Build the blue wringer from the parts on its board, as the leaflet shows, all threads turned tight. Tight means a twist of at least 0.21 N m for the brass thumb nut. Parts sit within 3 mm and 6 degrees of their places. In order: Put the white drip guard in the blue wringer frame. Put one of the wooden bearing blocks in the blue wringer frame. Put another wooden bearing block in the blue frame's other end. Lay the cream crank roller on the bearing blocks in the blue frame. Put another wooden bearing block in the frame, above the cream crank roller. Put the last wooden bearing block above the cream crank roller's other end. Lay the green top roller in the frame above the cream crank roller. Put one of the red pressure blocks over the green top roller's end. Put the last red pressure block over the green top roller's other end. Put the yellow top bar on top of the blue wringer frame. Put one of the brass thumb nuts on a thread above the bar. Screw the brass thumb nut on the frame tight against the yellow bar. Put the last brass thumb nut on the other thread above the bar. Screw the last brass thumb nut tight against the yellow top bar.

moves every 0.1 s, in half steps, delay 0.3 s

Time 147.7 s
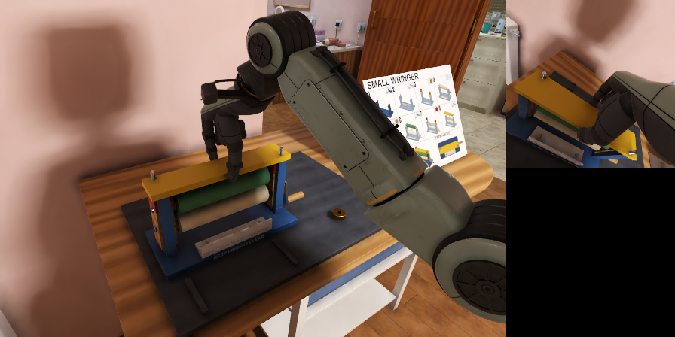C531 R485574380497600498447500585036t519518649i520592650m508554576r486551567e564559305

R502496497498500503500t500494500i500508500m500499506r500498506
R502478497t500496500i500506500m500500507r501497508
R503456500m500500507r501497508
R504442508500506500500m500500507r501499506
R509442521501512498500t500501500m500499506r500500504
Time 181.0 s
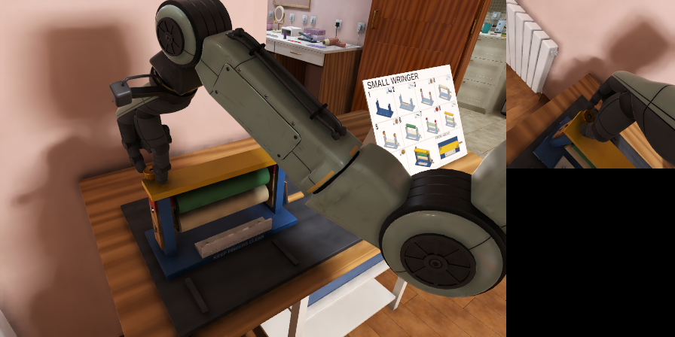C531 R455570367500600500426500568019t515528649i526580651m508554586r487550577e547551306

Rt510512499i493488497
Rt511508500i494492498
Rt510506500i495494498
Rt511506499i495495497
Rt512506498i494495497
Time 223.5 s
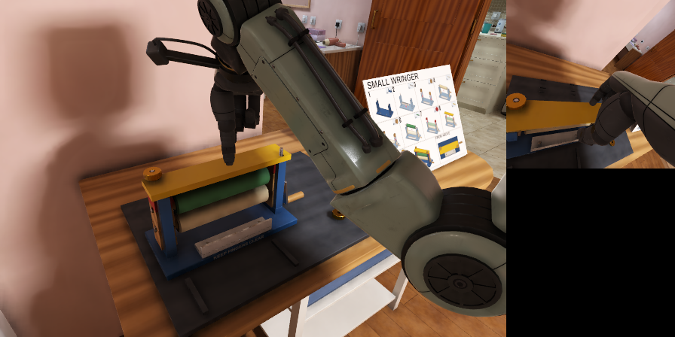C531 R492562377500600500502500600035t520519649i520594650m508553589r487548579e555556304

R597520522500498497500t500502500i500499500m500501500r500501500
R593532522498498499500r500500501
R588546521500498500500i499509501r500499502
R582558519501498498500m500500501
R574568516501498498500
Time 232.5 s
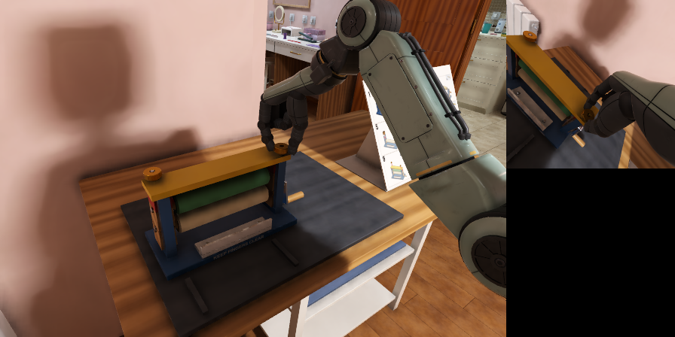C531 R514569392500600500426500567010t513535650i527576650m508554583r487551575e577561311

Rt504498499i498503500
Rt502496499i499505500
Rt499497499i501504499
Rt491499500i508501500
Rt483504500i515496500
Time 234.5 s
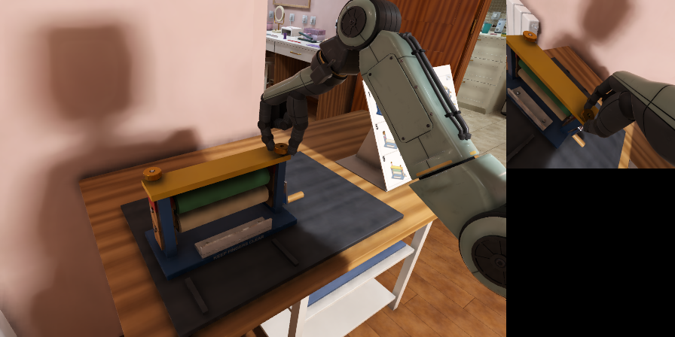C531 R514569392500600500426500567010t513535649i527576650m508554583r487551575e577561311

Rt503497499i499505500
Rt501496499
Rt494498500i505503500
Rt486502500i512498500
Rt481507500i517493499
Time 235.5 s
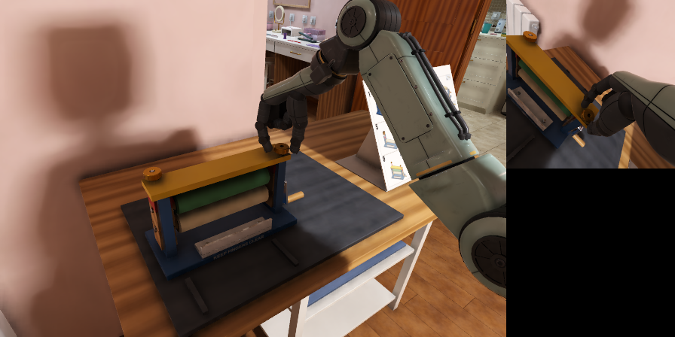C531 R514569392500600500426500567008t501537649i539574650m508554583r487551575e577561311

Rt511506500
Rt512506499i495494497
Rt512507498i494494497
Rt513507498i493494497
Rt513508497i492493497
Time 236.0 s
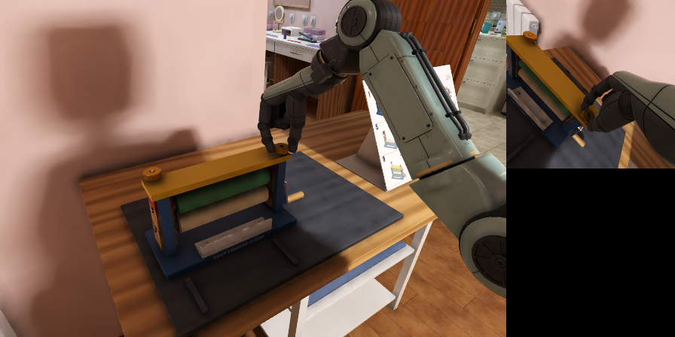C531 R514569392500600500426500567003t505540649i535571650m508554583r487551575e577561311

Rt513509497i492492497
Rt513511497i493491497
Rt511512497
Rt506501500i497501500
Rt503498499i498504500
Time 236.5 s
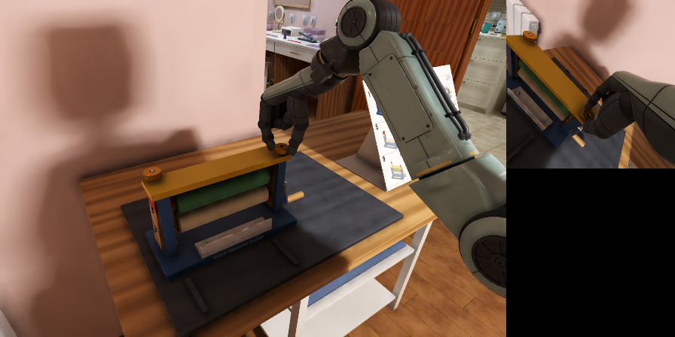C531 R514569392500600500426500567011t515534649i525576650m508554583r487551575e577561311

Rt503496499i499505500
Rt498497499i502504499
Rt489500500i509500500
Rt482505500i516495500
Rt482509500i517491500
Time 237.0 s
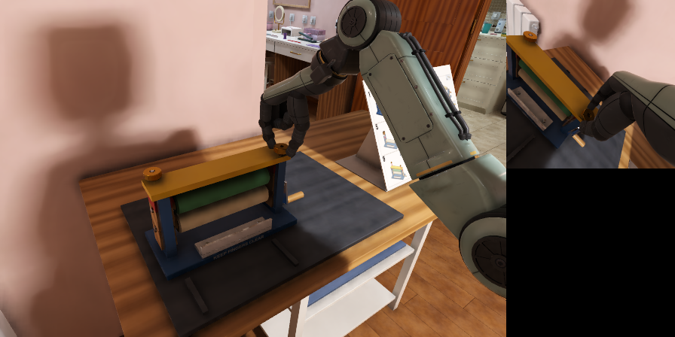C531 R514569392500600500426500567018t522530649i521581650m508554583r487551575e577561311

Rt489510500i510491499
Rt500511500i501490499
Rt507512500i494489498
Rt510512499i493489497
Rt511507500i495493498
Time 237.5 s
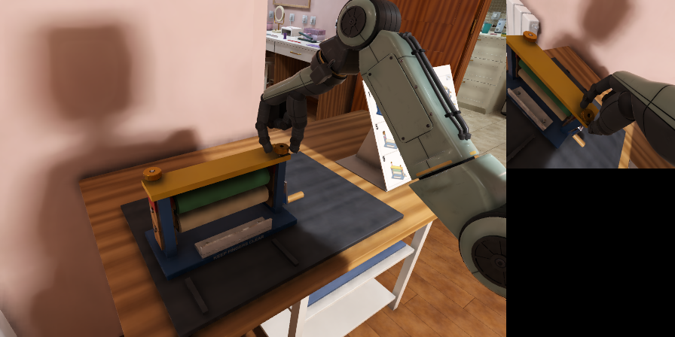C531 R514569392500600500426500567003t501540649i539571649m508554583r487551575e577561311

Rt511506499i495494497
Rt512506499i494494497
Rt513507498i493494497
Rt513508498i492493497
Rt514509497i492493497
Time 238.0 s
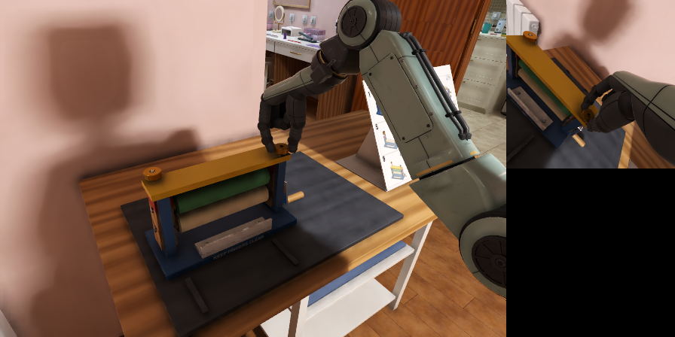C531 R514569392500600500426500567003t505540649i535571650m508554583r487551575e577561311

Rt513510497i492491497
Rt512512497
Rt510513496
Rt504499499i499502500
Rt502496499i499505500
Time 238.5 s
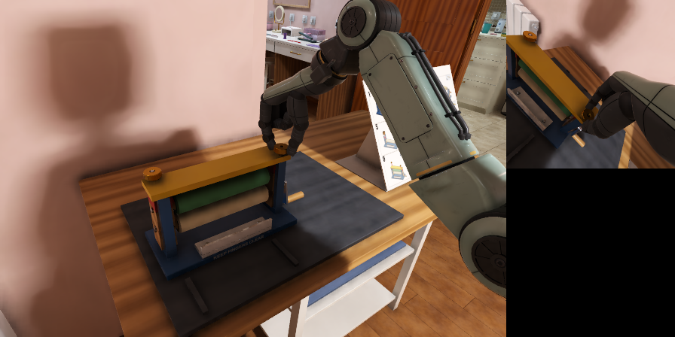C531 R514569392500600500426500567012t517534650i523576650m508554583r487551575e577561311

Rt500496500i500505500
Rt492498500i506502500
Rt485503500i514497500
Rt481508500i517492500
Rt486510500i513491500
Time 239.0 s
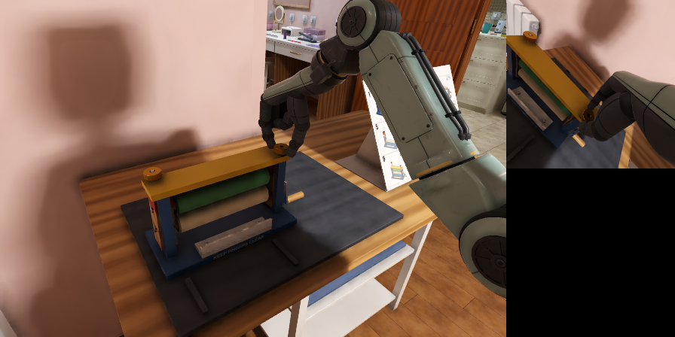C531 R514569392500600500426500567019t520530649i522581650m508554583r487551575e577561311

Rt496511500i505491499
Rt505512499i497489498
Rt509512499i493488497
Rt510508500i494492498
Rt511506499i495493497
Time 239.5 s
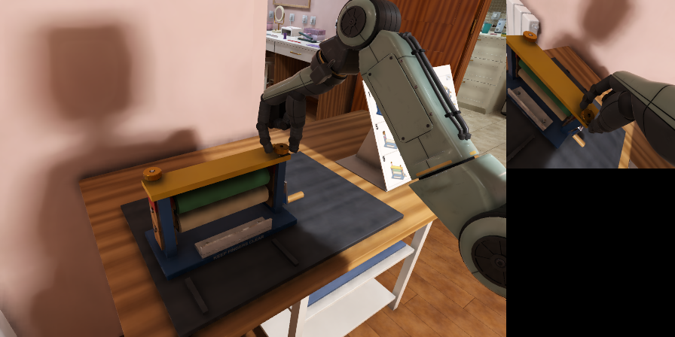C531 R514569392500600500426500567001t502541649i538569650m508554583r487551575e577561311

R501502498t512506499i495494497
Rt512507498i493494497
Rt513507498i492494497
Rt514508497i492493496
Rt514510497i493492497
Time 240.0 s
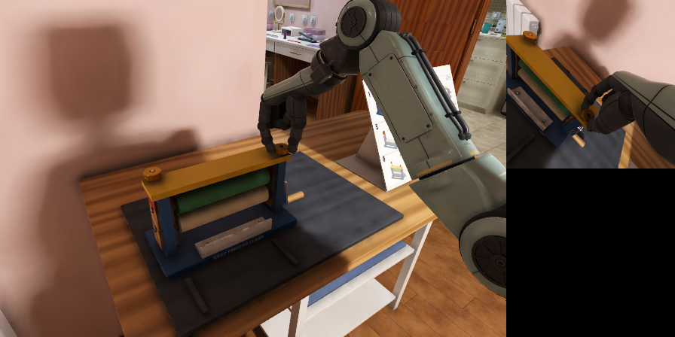C531 R514569392500600500426500567004t506539649i535571650m508554583r487551575e577561311

Rt513511497i494491497
hold
Rt505500500i497501500
Rt503497499i498504500
Rt502496500i499505500
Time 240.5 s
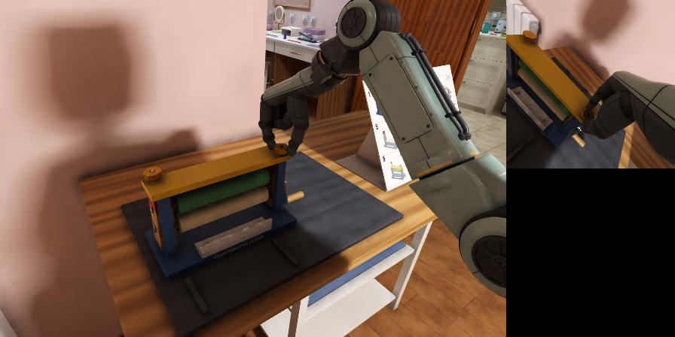C531 R514569392500600500426500567012t518534649i523577650m508554583r487551575e577561311

Rt496498499i503503499
Rt488501500i511499500
Rt481506500i516494500
Rt482509500i516491500
Rt491510500i508491500
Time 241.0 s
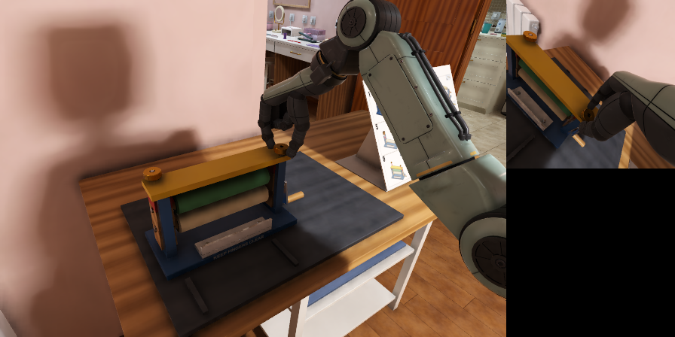C531 R514569392500600500426500567018t520530649i522581650m508554583r487551575e577561311

Rt502511499i500490498
Rt509512499i494488497
Rt511508500i494491498
hold
Rt511506499i494494497
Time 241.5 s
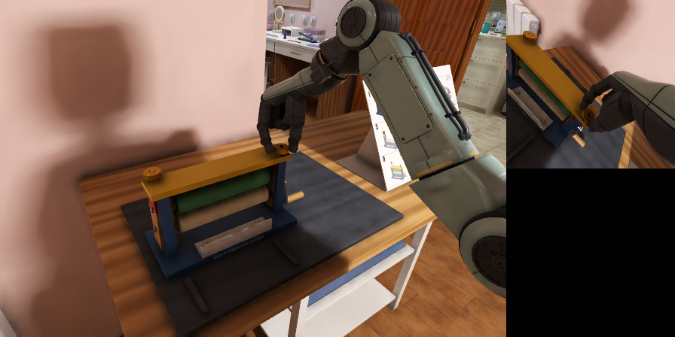C531 R514569392500600500426500567001t502541649i538569649m508554583r487551575e577561311

Rt511507499i493494497
Rt513507498i492494497
Rt513508497i492493496
Rt514509497i493492497
Rt513511497i493491497
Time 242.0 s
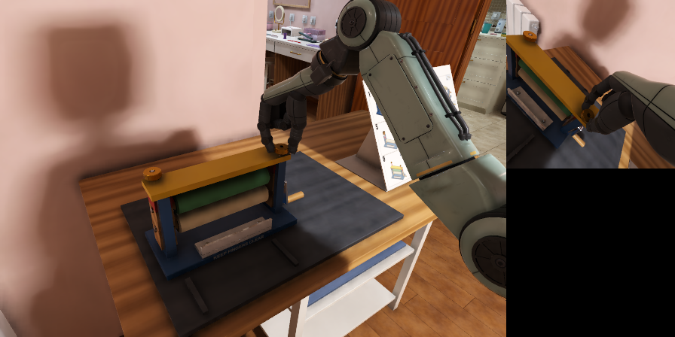C531 R514569392500600500426500567006t508538650i532573650m508554583r487551575e577561311

Rt512512497
Rt506500500i496501500
Rt504498499i498503500
Rt502496499i499505500
Rt499497499i501503499
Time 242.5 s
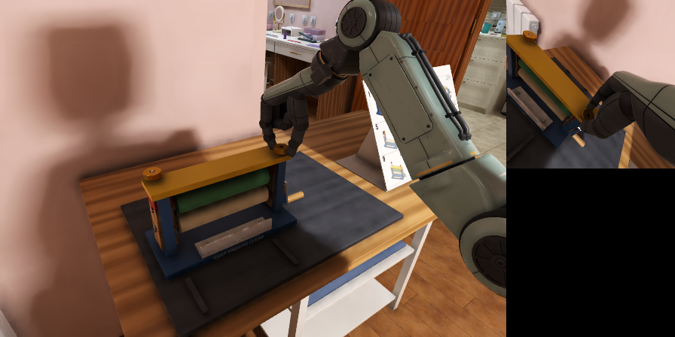C531 R514569392500600500426500567013t520534650i521577650m508554583r487551575e577561311

Rt491499500i508501500
Rt484504500i515496500
Rt481509500i517492500
Rt488510500i512491500
Rt498511500i503490499
